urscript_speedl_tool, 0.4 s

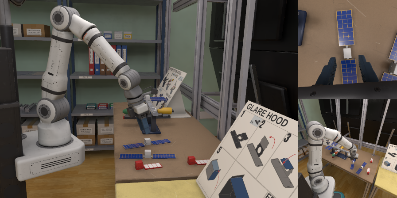R -11 358 1047, 28 95 11, 40 -1 -91, 42. Base. Camera 429, 0 21 98, 100 -2 0

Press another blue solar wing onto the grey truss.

speedl(in_tool([-0.004, -0.001, 0.106, 0.01, -0.02, -0.02]), a=5)
rq_move(157)
set_base([0.000, 0.000, 0.000])
